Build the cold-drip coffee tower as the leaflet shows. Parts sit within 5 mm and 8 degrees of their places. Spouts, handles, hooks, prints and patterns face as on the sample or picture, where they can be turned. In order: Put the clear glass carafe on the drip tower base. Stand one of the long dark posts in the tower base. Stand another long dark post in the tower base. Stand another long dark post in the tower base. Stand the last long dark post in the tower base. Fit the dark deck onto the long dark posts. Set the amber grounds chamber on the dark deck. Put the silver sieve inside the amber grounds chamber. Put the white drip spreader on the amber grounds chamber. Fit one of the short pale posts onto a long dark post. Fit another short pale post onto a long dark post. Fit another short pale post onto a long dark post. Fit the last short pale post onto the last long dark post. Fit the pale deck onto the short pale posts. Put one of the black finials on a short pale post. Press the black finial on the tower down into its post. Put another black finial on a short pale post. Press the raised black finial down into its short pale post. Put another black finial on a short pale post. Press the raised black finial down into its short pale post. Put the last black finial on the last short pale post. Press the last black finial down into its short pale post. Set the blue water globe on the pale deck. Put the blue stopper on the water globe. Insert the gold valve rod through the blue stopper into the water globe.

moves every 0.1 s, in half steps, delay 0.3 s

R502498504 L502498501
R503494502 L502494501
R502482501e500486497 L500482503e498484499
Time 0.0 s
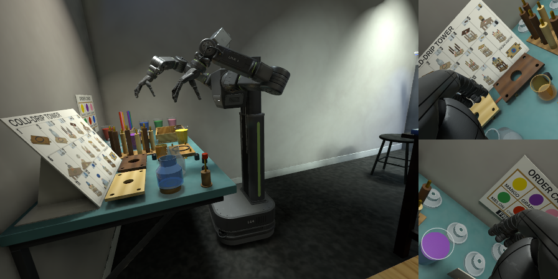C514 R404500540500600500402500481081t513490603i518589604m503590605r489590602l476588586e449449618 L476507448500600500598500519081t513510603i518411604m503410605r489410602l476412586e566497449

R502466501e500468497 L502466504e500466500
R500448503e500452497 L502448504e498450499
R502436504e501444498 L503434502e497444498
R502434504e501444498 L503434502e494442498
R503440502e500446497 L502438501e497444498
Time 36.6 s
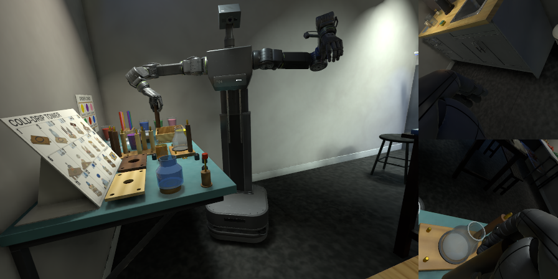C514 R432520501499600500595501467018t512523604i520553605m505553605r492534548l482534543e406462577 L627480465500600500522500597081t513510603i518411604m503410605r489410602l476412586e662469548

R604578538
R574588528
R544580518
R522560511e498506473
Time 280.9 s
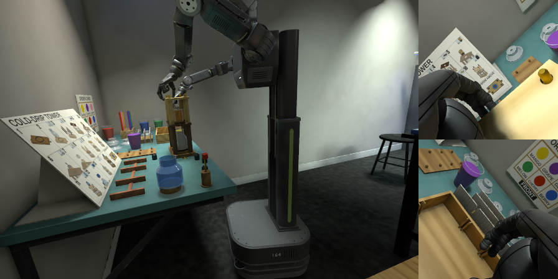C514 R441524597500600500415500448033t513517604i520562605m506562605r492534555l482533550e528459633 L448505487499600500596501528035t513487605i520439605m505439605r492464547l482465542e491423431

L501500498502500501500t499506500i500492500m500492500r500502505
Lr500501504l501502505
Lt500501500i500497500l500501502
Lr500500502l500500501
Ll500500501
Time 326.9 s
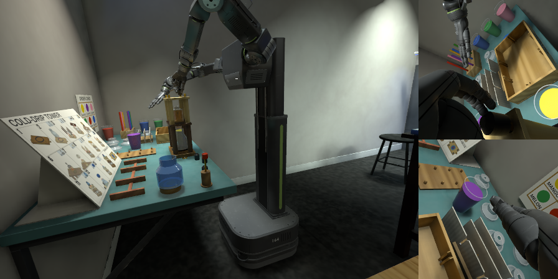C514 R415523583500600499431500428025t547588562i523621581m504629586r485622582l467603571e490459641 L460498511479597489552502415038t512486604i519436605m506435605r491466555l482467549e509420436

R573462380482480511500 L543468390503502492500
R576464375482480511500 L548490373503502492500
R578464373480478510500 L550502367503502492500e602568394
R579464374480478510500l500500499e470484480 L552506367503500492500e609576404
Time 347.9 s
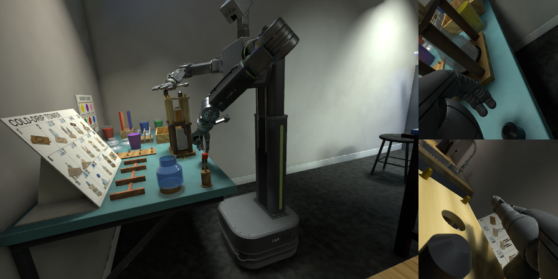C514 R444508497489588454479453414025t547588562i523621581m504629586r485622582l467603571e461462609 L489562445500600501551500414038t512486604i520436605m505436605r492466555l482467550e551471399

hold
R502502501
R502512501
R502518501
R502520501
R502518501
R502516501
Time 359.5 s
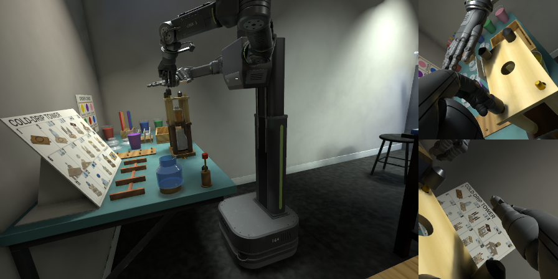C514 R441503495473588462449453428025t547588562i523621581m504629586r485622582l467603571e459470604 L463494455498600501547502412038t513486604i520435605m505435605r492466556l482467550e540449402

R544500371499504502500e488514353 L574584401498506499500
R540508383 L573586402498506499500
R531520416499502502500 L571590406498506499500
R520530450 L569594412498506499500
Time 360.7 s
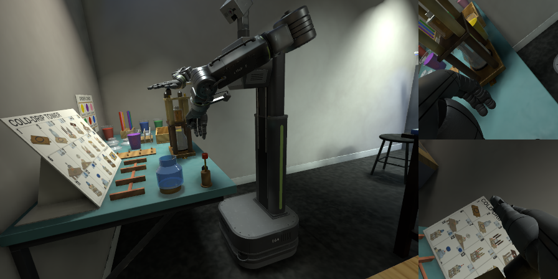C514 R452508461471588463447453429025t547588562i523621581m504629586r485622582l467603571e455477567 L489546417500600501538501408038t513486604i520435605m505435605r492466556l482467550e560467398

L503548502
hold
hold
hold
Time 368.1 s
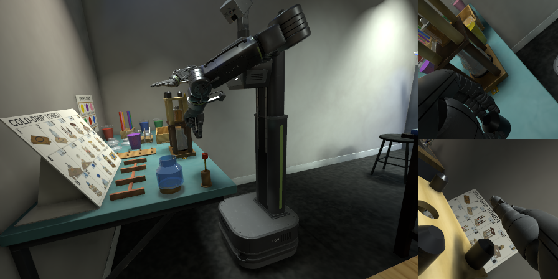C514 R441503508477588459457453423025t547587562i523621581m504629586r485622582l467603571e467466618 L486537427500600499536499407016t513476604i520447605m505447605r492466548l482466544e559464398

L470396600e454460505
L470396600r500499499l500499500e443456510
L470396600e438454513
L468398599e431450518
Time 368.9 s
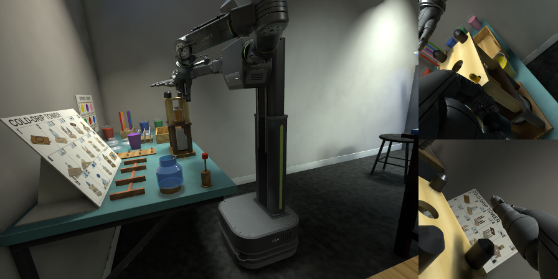C514 R441503508477588459457453423025t547587562i523621581m504629586r485622582l467603571e467465618 L474502461500600499536499407016t513476604i520447605m505447605r491464547l482465543e543451401

L485484556
L493510530
hold
hold
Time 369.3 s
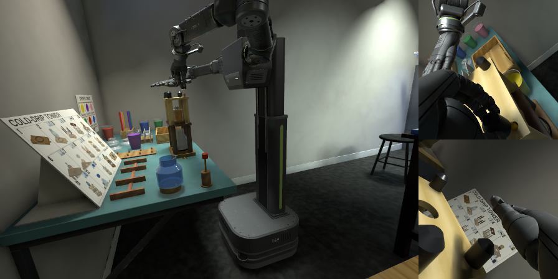C514 R441503508477588459457453423025t547587562i523621581m504629586r485622582l467603571e467465618 L470492473500600499536499407016t513476604i520447605m505447605r491464547l482465543e535445404

hold
hold
hold
L506508495506500499500
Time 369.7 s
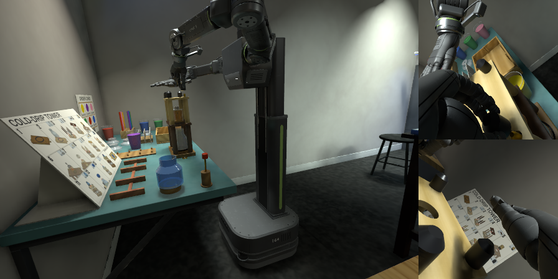C514 R441503508477588459457453423025t547587562i523621581m504629586r485622582l467603571e467465618 L469493476500600500536500407016t513476604i520447605m505447605r491464547l482465543e532445405

L510516490508500499500e513512492
L510520490
L505520494504500501500
L504516498
L502516501
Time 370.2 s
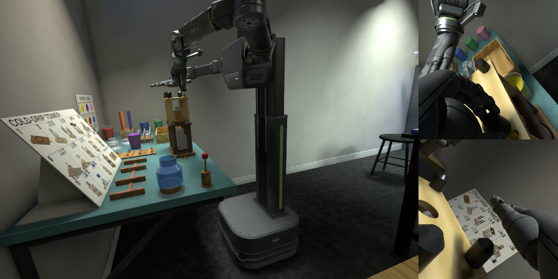C514 R441504508477588459457453423025t547587562i523621581m504629586r485622582l467603571e467466618 L470495475500600502536502407016t513476604i520447605m505447605r491464547l482465543e533446405

hold
hold
hold
Lt501488497i498507498m500506498
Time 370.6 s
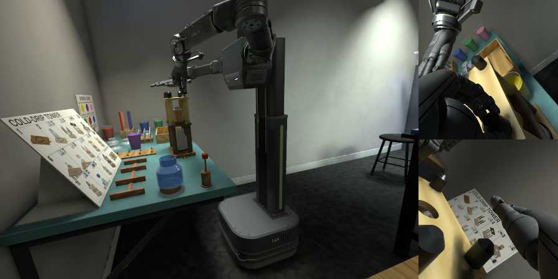C514 R441503508477588459457453423025t547587562i523621581m504629586r485622582l467603571e467466618 L470498474500600504536504407016t513476604i520447605m505447605r491464547l482465543e534447404

Lt500496499i499503499m500502499
Lt500501500i500499500m500499500
L503504500t500501500
Lt500501500i500498500m500498500
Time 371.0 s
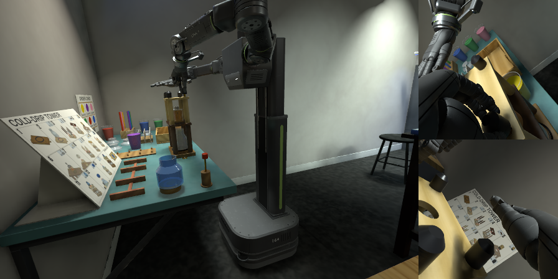C514 R441503508477588459457453423025t547587562i523621581m504629586r485622582l467603571e467466618 L470498474500600504536504407017t513476604i520447605m505447605r491464547l482465543e534447404

Lt500502500i500498500m500497500
Lt500506500i500493500m500493500r500501501l500501501
Lt500511500i500488500m500488500r500502503l500500502
Lt500515500i500484500m500484500r500501505l500501503
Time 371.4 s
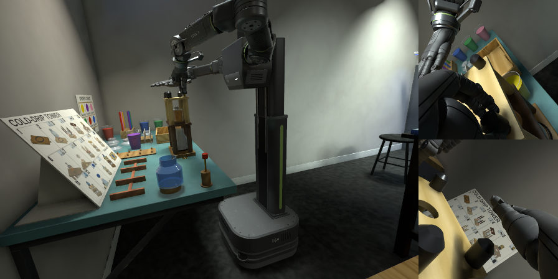C514 R441504508477588459457453423025t547587562i523621581m504629586r485622582l467603571e467466618 L470499474500600504536503407021t513478604i520444605m505445605r491464547l482465543e534448404

Lt500517500i500483500m500483500l501502505
Lt500513500i500487500m500486500r500500502
Lm500492500r500500502l500500502
Ll500500501
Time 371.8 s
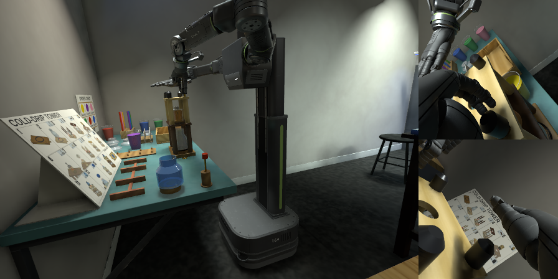C514 R441503508477588459457453423025t547587562i523621581m504629586r485622582l467603571e467466618 L470499474500600504536503407052t512493604i520428606m505428605r491466551l482466546e534448404

Lr500500502l500500501
L502496501l501501502
L502480501r500500502
R504498498 L501460496500498500500
R514498485500498500500 L500440473500496500500
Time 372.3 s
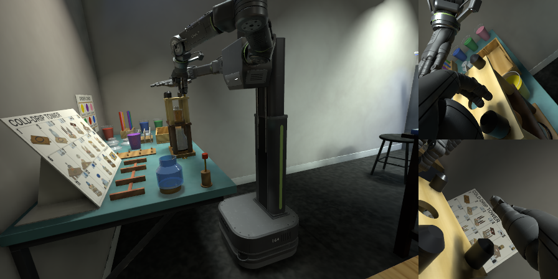C514 R441503508477588459457453423025t547587562i523621581m504629586r485622582l467603571e467466618 L470499474500600504536503407068t512501604i520421606m505421605r492466553l482467549e534448404

R528498469500494500500 L498434443500494500500
R547498440500488500500 L494462408497492500500e544502485
R564498418500484500500 L493502382498492499500e545516484
R578498399500482500500 L491536368498494499500
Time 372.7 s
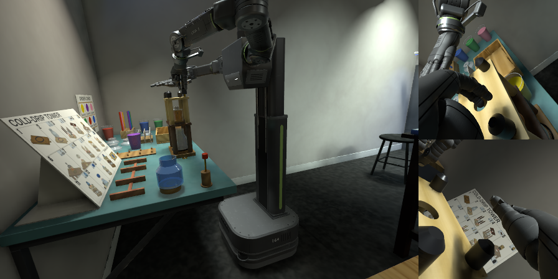C514 R441503507477588459458453423025t547587562i523621581m504629586r485622582l467603571e466466618 L470494473500600504537503407068t512501604i520421606m505421605r492466555l482468550e535446404

R587498388500480500500 L490556363498494499500
R590498383500478500500e458510379 L490564363497494500500
R592498384500478500500 L492566364497494500500
R590500390498478499500 L491566366497494500500
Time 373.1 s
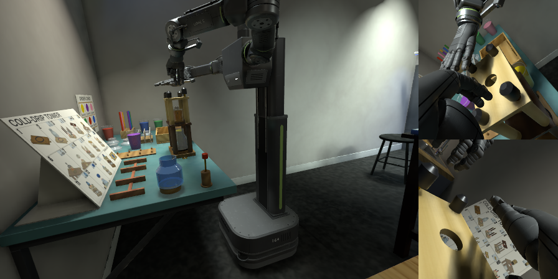C514 R450503496480588457463453420025t547587562i523621581m504629586r485622582l467603571e461467608 L468491457500600503540503409068t512501604i520420606m505421605r492466555l482468550e542448401

R583506400498480499500 L491566366497494500500e504520498
R562520427 L491566366497494500500
R539530454499492502500 L489566364494494501500
R519526482 L490566367494494501500
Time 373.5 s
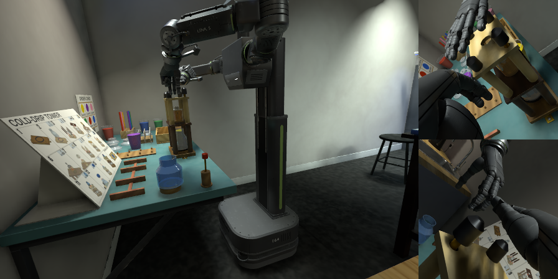C514 R464503477486589456473454416025t547587562i523621581m504629586r485622582l467603571e455469588 L466501435500600503543503410068t512501604i520420606m505421605r492466555l482468550e547454399

L489570372494494501500
L492584381494492501500
L492600394
R502500501 L494614421497492500500e439550522
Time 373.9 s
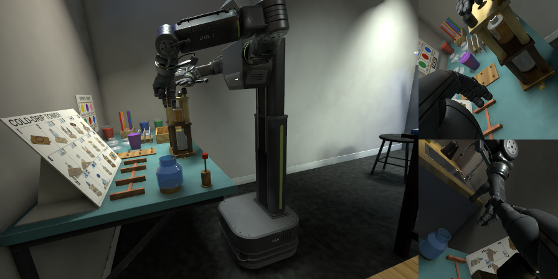C514 R472507467488588455478453414025t547587562i523621581m504629586r485622582l467603571e454474577 L464514410500600502546502411068t512501604i520420606m505421605r492466555l482468550e544459400

L495620446497494500500
L499604472
L501582488494496501500
L501550498
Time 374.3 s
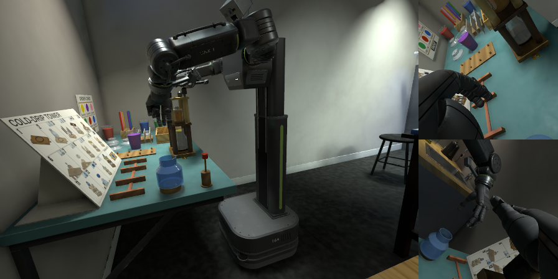C514 R472508466488588455479453414025t547587562i523621581m504629586r485622582l467603571e455475577 L463530393500600502550502413068t512501604i520420606m505421605r492466555l482468550e535467402

L500524503497498500500
hold
hold
hold
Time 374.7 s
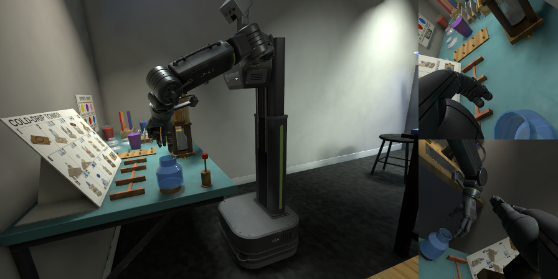C514 R472508466488588455479453414025t547587562i523621581m504629586r485622582l467603571e455475577 L463542390500600500551500414068t512501604i520420606m505421605r492466555l482468550e532472404

hold
hold
hold
L502496504
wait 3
R502508504
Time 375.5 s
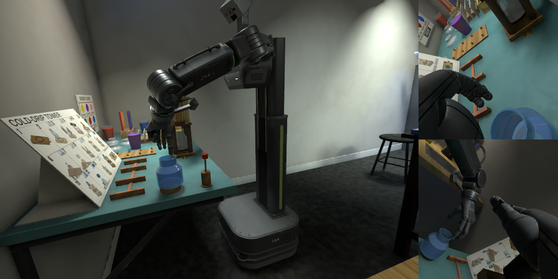C514 R472508466488588455479453414025t547587562i523621581m504629586r485622582l467603571e455475577 L462543391500600500552500414068t512501604i520420606m505421605r492466555l482468550e531473404

R502516504
R500520503
R500520503
R500518503
R502518501
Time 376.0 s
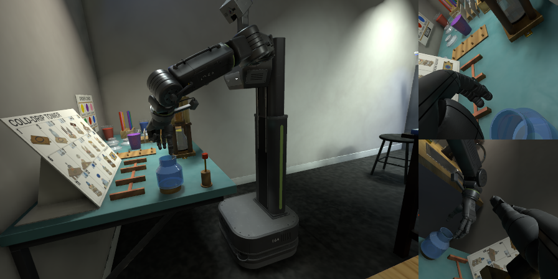C514 R472510467488588455479453414025t547587562i523621581m504629586r485622582l467603571e455476577 L462543391500600500552500414068t512501604i520420606m505421605r492466555l482468550e531472404

R500522503
R499522502
R499520502
R499518502e502510501
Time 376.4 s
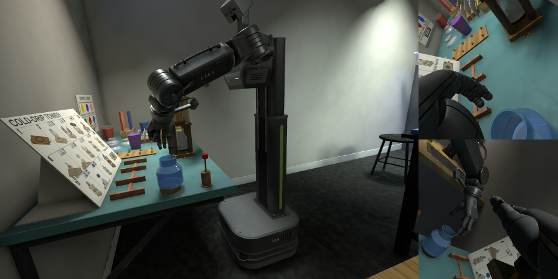C514 R472512467488588455479453414025t547587562i523621581m504629586r485622582l467603571e455477577 L463543391500600500552500414068t512501604i520420606m505421605r492466555l482468550e531472404

R499516502497500498500
hold
hold
hold
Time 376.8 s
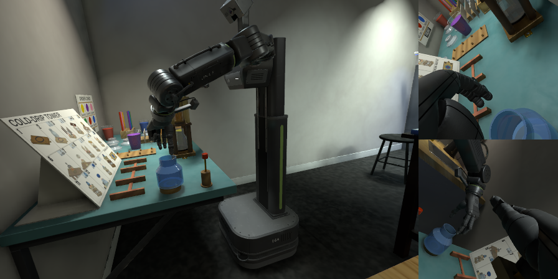C514 R472513467487589456479454414025t547587562i523621581m504629586r485622582l467603571e455477577 L463543391500600500552500414068t512501604i520420606m505421605r492466555l482468550e531473405

hold
R497520500
R497526500
R497532500
R496534502
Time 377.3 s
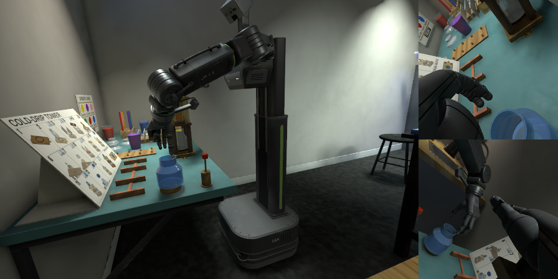C514 R472513467487589456479454414025t547587562i523621581m504629586r485622582l467603571e455477576 L463543391500600500552500414068t512501604i520420606m505421605r492466555l482468550e531473405

R496534502
hold
R497500500500500500500
R497500500498500499500
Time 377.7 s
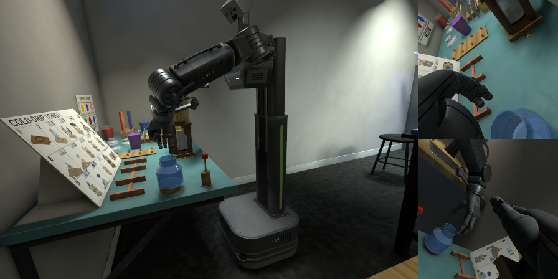C514 R473513467487589456480454413025t547587562i523621581m504629586r485622582l467603571e455477576 L463543391500600500552500414068t512501604i520420606m505421605r492466555l482468550e531473405

hold
hold
hold
R502504501492500497500
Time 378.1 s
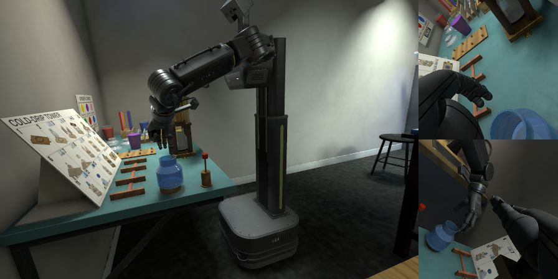C514 R472513467486590458480456412025t547587562i523621581m504629586r485622582l467603571e455476576 L463543391500600500552500414068t512501604i520420606m505421605r492466555l482468550e531473405

R500506500489500494500
hold
R498506503491500496500
R495506504
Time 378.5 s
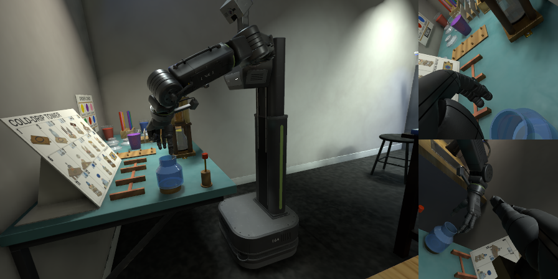C514 R472513467487589457480455413025t547587562i523621581m504629586r485622582l467603571e455477576 L463543391500600500552500414068t512501604i520420606m505421605r492466555l482468550e531473404

R494508505
R494508505
hold
hold
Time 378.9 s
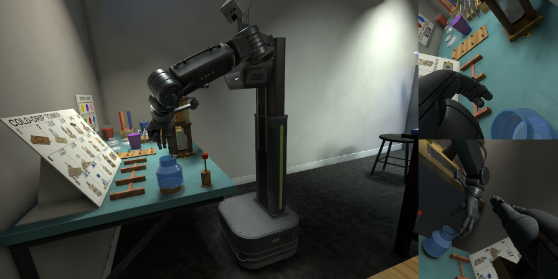C514 R472513466489588454479452415025t547587562i523621581m504629586r485622582l467603571e455479577 L463543391500600500552500414068t512501604i520420606m505421605r492466555l482468550e531473404

hold
R498492503 L500482503t500494500i500504500m500506500
R495476506497502498500 L501462506500498500500t500488500i500510500m500511500
R484458521497504498500 L502430514500494500500t500487500i500511500m500512500
R473448542497508498500e496458542 L504404528500492500500t500495500i500510500m500505500
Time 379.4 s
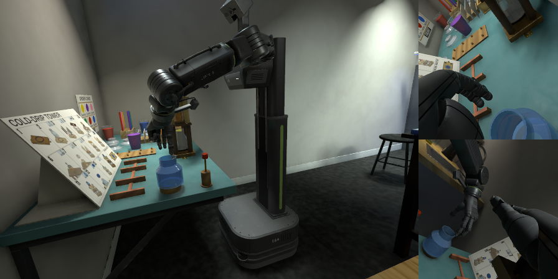C514 R472513467488588454479452415025t547587562i523621581m504629586r485622582l467603571e455479578 L463543391500600500552500414068t512501604i520421606m505421605r492466555l482468550e531472404

R456456569498512499500 L507392550500490500500t500496500i500504500m500505500
R440472590500516500500 L510392573500490500500t500499500i499500500m500501500
R428486603500518500500 L511406598500490500500t500493499i499502499m500504499r500500499l500500499e560454487
R424494608500518500500 L512420614502490501500t500498500i500502500m500501500r500500501l500499500e551464488
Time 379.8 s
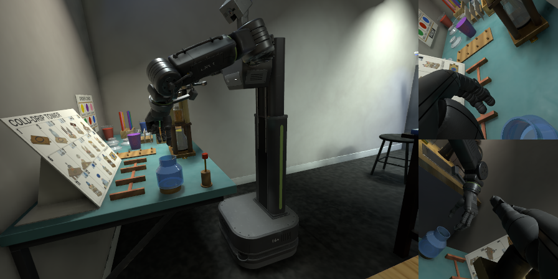C514 R469508469488588453477452416025t547587562i523621581m504629586r485622582l467603571e455475581 L462534392500600500554500416045t513489604i520432606m505432605r492466555l482468550e536468402

R423496610500520500500 L512434627502490501500t500495500i500504500m500503500r500501500e543472492
R424496608500520500500 L514440631503490500500t500501500i500501500m500500501r500500501e534478495
R428498603500520500500 L515442634503490500500t500501500e524478498
R434498595500518500500 L515444634503490500500i500499500m500499500l500501500e513480500
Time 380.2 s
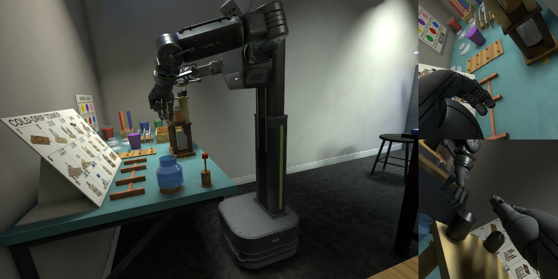C514 R459504484484587454469452418025t547587562i523621581m504629586r485622582l467603571e457471597 L464519405500600499558499419038t513485604i519434605m505435605r492466555l482467550e546460399

R446500579500514500500 L515446634502492501500e500474503
R461498558502510501500 L515446634500492500500e489472504
R476498535 L515444634501492498500
R490498517 L514446631501490498500
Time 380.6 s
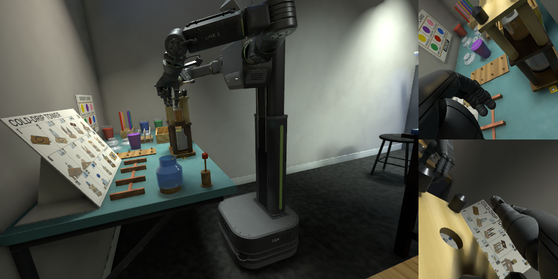C514 R446504500480587456460451422025t547587562i523621581m504629586r485622582l467603571e464468613 L466509426500600499563499422038t513486604i520435605m505435606r492466556l482467550e551456398

L514446631503490500500
L514446631502490501500
L515448626502492501500
L515452616502492501500e446450525
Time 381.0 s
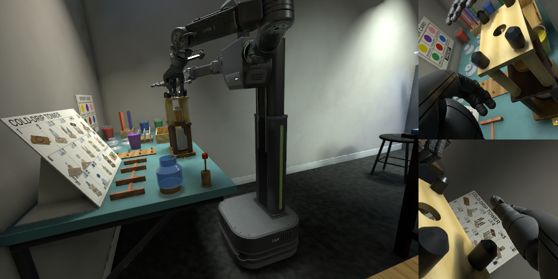C514 R441504508478587457457452424025t547587562i523621581m504629586r485622582l467603571e467467619 L468500447500600499567499426039t512486604i520435605m505435605r492466556l482468550e549451399

L512472591503494500500e453460522
L509492562
L506502535
hold
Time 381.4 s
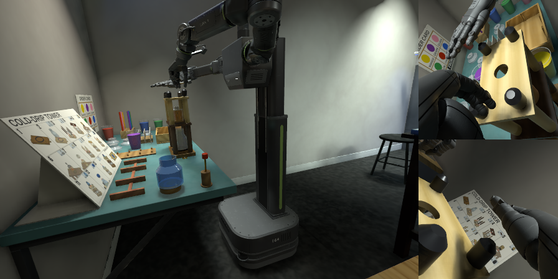C514 R441504508477588457457452424025t547587562i523621581m504629586r485622582l467603571e467467619 L470492467500600499571499429039t512486604i520435605m505435605r492466556l482468550e542445402

hold
L503500502
hold
hold
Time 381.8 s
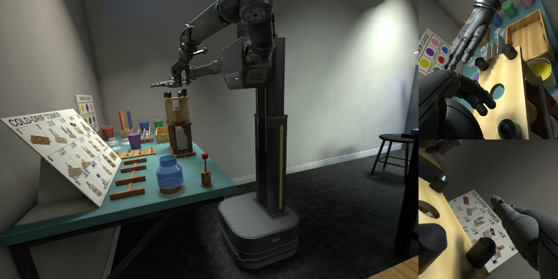C514 R441504508477588457457452424025t547587562i523621581m504629586r485622582l467603571e467467619 L470491475500600500572500430039t512486604i520435605m505435605r492466556l482468550e538441404

hold
hold
L501500498
L501502498
hold
L501500498
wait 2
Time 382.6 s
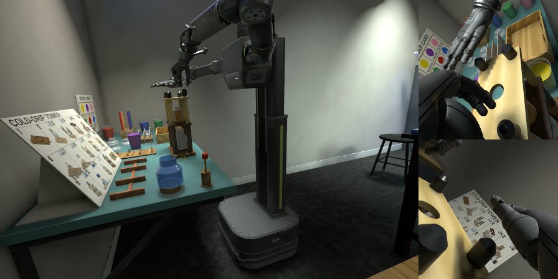C514 R441504508477588457457452424025t547587562i523621581m504629586r485622582l467603571e467467619 L470492475500600500572500430039t512486604i520435605m505435605r492466556l482468550e538442404

hold
L504502501502498504500t500499500i500501500m500501500
L504506501506498509500t500494500i500503500m500503500r500500499l500499499
L504510501509500514500t500498500i500502500m500502500r500501500l500499500
L504514501511500518500t500496500i500503500m500502500r500500499
L504522501t500501500i500501500r500500501
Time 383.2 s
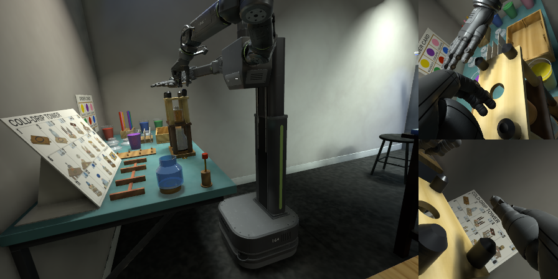C514 R441504508477588457457452424025t547587562i523621581m504629586r485622582l467603571e467467619 L470492474498600501572502431036t513485604i520436605m505436605r492466555l482467550e539442403

L503532500
L502536501502500504500
L502536501
L503526502
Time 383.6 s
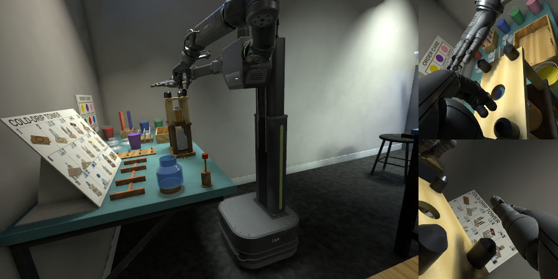C514 R441504508477588457457452424025t547587562i523621581m504629586r485622582l467603571e467467619 L470495474490599506572511431033t513483604i520438605m505438605r492466556l482467550e542446402

hold
hold
hold
hold
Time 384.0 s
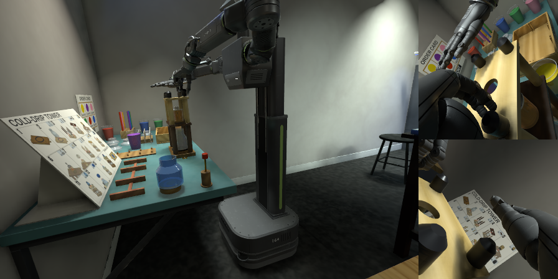C514 R441504508477588457457452424025t547587562i523621581m504629586r485622582l467603571e467467619 L470500475490599506571512431033t512484604i520438605m505438605r492466556l482467550e541448401

Lt500498500i500503500m500503500
Lt500496500i500505500m500505500
Lt500496500i500505500
Lt500496500i500505500m500505500
Lt500496500i500505500m500505500
Lt500496500i500504500m500505500
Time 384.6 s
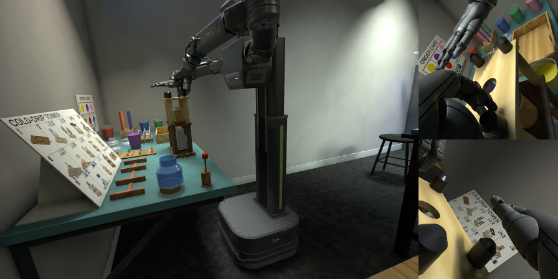C514 R441504508477588457457452424025t547587562i523621581m504629586r485622582l467603571e467467619 L470500475490599506571512431029t513482604i520441605m505440605r492466556l482467550e541448401

Lt500496500i500499500m500505500
Lt500496499i500503499m500502499r500500499
Lt501486496i499509497m500506497r500500498l501500498
Lt502481493i499512496m500509495r500500497
